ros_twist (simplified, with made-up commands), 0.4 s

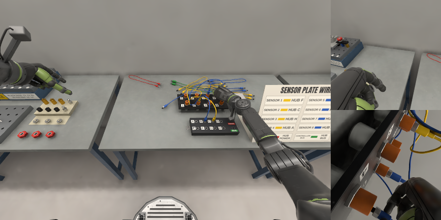R 735 -352 103, 90 -37 -24, 37 93 -1, 2, tips 19 34 107, 18 57 109, 7 45 62, -10 43 55, -22 42 51. L 471 363 337, 30 -36 -88, -76 -64 0, 48, tips 15 -4 124, 15 -90 125, 7 -44 75, -10 -40 66, -21 -39 59. Base. Head 0 48. Camera 102 1 618, 67 0 -75, 0 -100 0

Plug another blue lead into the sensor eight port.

right_twist: {linear: {x: -0.001, y: 0.002, z: -0.005}, angular: {x: 0.00, y: 0.00, z: 0.00}}
right_gripper: {position: 0.000}
right_thumb: {thumb_x: 0.000, thumb_y: 0.014, thumb_z: -0.009}
right_index: {index_x: 0.004, index_y: -0.012, index_z: -0.009}
right_middle: {middle_x: 0.000, middle_y: 0.000, middle_z: 0.000}
right_ring: {ring_x: 0.000, ring_y: 0.000, ring_z: 0.000}
right_little: {little_x: 0.000, little_y: 0.000, little_z: 0.000}
left_twist: {linear: {x: 0.000, y: 0.001, z: 0.000}, angular: {x: 0.00, y: 0.00, z: 0.00}}
left_gripper: {position: 0.048}
left_thumb: {thumb_x: 0.000, thumb_y: 0.000, thumb_z: 0.000}
left_index: {index_x: 0.000, index_y: 0.000, index_z: 0.000}
left_middle: {middle_x: 0.000, middle_y: 0.000, middle_z: 0.000}
left_ring: {ring_x: 0.000, ring_y: 0.000, ring_z: 0.000}
left_little: {little_x: 0.000, little_y: 0.000, little_z: 0.000}
cmd_vel: {linear: {x: 0.000, y: 0.000}, angular: {z: 0.000}}
head: {pan: 0.00, tilt: 0.00}
